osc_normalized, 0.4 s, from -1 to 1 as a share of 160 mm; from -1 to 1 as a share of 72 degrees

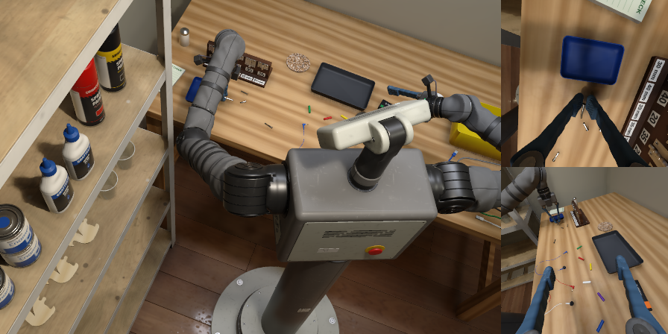R 474 -249 168, 47 69 -55, 82 -57 -2, 124. L 610 252 27, 1 3 -100, 94 -35 0, 7. Camera -526 396 1495, 50 -13 -86, -7 -99 11

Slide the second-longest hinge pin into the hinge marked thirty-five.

[0.000, 0.000, 0.000, 0.000, 0.000, 0.000, -1.00, 0.047, -0.084, 0.118, 0.008, -0.224, -0.199, 0.88]
